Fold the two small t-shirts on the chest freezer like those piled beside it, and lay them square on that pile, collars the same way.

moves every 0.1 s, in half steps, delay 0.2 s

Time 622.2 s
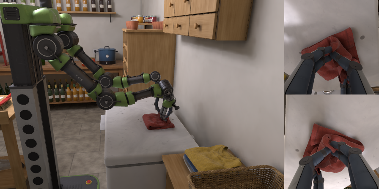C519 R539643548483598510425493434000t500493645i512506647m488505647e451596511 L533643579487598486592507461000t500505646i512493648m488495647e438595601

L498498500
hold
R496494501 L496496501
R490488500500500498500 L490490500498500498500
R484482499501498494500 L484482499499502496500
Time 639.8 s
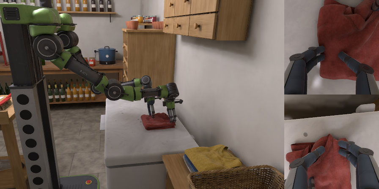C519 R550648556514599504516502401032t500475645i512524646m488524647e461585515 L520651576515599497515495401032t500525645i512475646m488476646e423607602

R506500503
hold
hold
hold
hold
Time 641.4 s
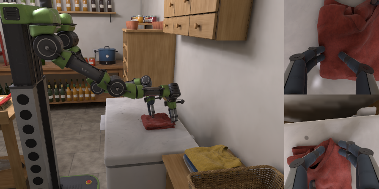C519 R552649557514599504516502401032t500475645i512524646m488524647e464580516 L520651576515599497515495401032t500525645i512475646m488476646e423607602

R496512499500500502500
R496514499500500502500
R496510499
R496506499
hold
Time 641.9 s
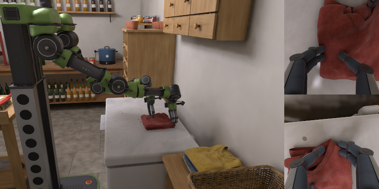C519 R553651557512599503516501401032t500475645i512524646m488524647e466577516 L520651576515599497515495401032t500525645i512475646m488476646e423607602

R496492499 L498488502
R496484499 L498478502
R496476497 L500468502
R494472497500500498500 L502464502
R495468495 L504462503
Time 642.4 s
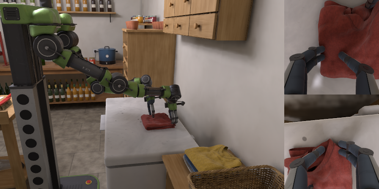C519 R553650557512599503516502401032t500475645i512524646m488524647e466577516 L520648577515599497515495401032t500525645i512475646m488476646e423607602

R495466495 L506462503
R495464493502500498500 L509464504
R496466491 L515468507
R494466489504500499500 L523470508498502500500
R495464485504500499500 L529472510
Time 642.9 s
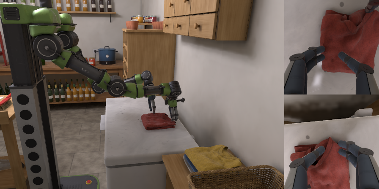C519 R552644556513599504516502401032t500475645i512524646m488524647e464581515 L522641577515599497515495401032t500525645i512475646m488476646e426605602

R491468482506498501500 L535474509
R492468478506498501500 L541474510
R490470476506498501500 L544478513
R491472474506500501500 L548482513
R491476474506500501500 L548486513498500500500
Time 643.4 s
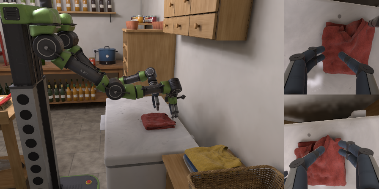C519 R552638553513599508517506402032t500475645i512524646m488524647e462584512 L529636579515599496514494401032t500525645i512475646m488476646e434599603

R490478476506500501500 L547490511
R490482476 L543492510
R492484480504500501500 L537496509
R492490486 L523496506
hold
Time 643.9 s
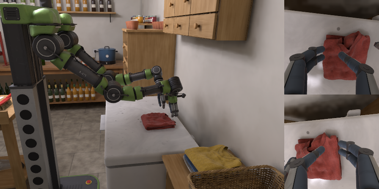C519 R550634548512599512517510402032t500475645i512524646m488524647e461587509 L539634582514599495514493401032t500525645i512475646m488476646e442591604

hold
hold
hold
R484498499 L493500497
R470498498 L487502493
R456500498498500500500 L481504490
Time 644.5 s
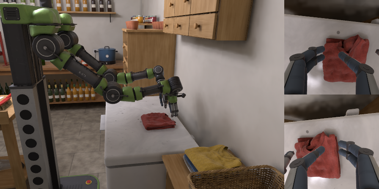C519 R550633547512598513517510402032t500475645i512524646m488524647e460587508 L541634582515599495514493401032t500525645i512475646m488476646e444589604

R447502498 L478506488502500500500
R441504499 L476508487
R439508499498500500500 L476512485504500501500
R437512500 L478514486
R439516501498500500500 L480516488
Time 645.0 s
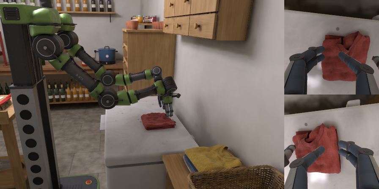C519 R541634546512599512517510402032t500475645i512524646m488524647e454595508 L537636580514599496514494401032t500525645i512475646m488476646e441592603

R441520501 L484516489502498500500
R443522499498500502500 L488518490
R449524500496500501500 L492520490502500500500
R455526502 L495520493504500499500
R463532503 L497520495
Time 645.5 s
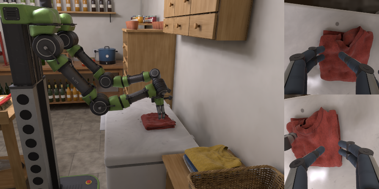C519 R528638546512599510517508402032t500475645i512524646m488524647e441605507 L534640577514599498515496401032t500525645i512475646m488476646e438595601

R469536504498500500500 L497520495
R473540503 L498518498502500500500
R477542504498500500500 L498514498
R481540504 L500512500
R487536504498500500500 L502508500
